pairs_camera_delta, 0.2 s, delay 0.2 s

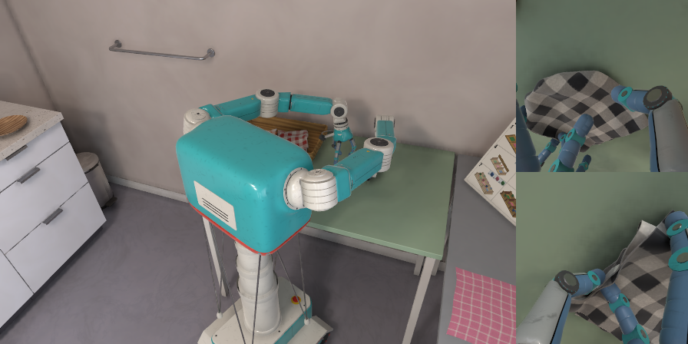R 512 -23 1666, 9 78 62, -76 -35 55, 0, tips 0 -5 123, 76 0 122, 0 7 121, -75 0 122. L 373 -81 1688, 23 82 53, -82 -13 56, 29, tips 0 21 123, 96 0 108, 0 -21 124, -92 0 112. Base. Camera 1095, -9 -78 -62

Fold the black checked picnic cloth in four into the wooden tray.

R: position x=+0 y=+0 z=+0 thumb thumb_x=+0 thumb_y=+17 thumb_z=-12 index index_x=-1 index_y=+0 index_z=+0 middle middle_x=+0 middle_y=-21 middle_z=-15 ring ring_x=+0 ring_y=+0 ring_z=+0 | L: position x=+3 y=+2 z=+1 rotation rx=+0.4 ry=+1.0 rz=+0.3 grip=+1 thumb thumb_x=+0 thumb_y=+0 thumb_z=+0 index index_x=+0 index_y=+0 index_z=+0 middle middle_x=+0 middle_y=+1 middle_z=+0 ring ring_x=-4 ring_y=+0 ring_z=-4 | base forward=+0 left=+0 turn_left=+0.0
